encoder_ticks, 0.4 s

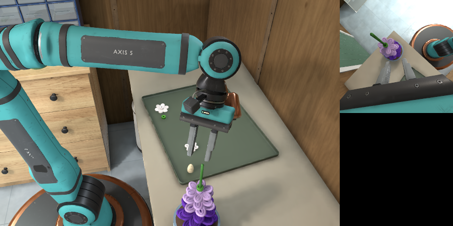R joints 27 -18 110 -24 94 -72, 365 -257 236, -29 -31 -90, -71 70 -1, 32. Camera 129 -660 785, 28 68 -67, 93 -38 -1
2355,1848,3303,1773,3122,1224,32

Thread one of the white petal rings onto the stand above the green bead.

2182,1830,3357,1807,3151,1400,29
